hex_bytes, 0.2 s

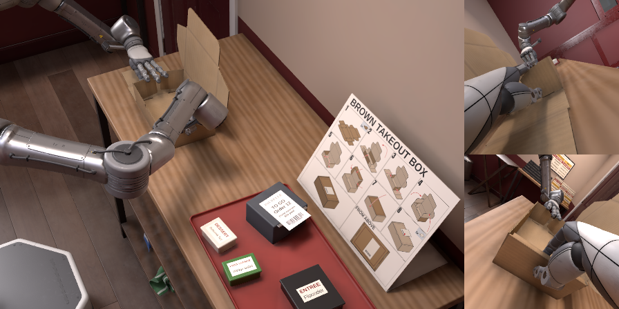R -142 1274 1403, -9 98 19, -41 -21 89, 0, tips 17 42 132, 18 61 134, 7 49 68, -11 46 61. L -300 1333 1670, 19 83 -53, -45 55 70, 61, tips 26 -88 116, 37 -161 96, 6 -170 105, -26 -163 96. Base. Camera 1333, -1 70 71, 100 1 0

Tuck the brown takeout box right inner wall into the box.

8057E5874800800800FFC80F7EF8168007EA7F48008008008008008008047FF7FE80080080069D800800800800800800800800800800800800800800800
